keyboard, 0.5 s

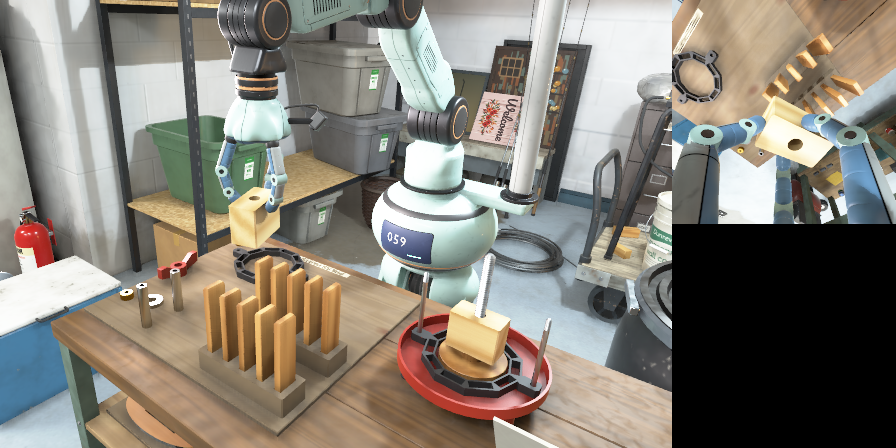R -108 264 716, 0 100 0, -34 0 -94, 47, tips 0 -31 146, 27 15 149, -28 15 149. Base. Camera 549, 2 39 92, 100 -4 0

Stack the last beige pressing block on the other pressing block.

> d129 r18 s30 q31 x15
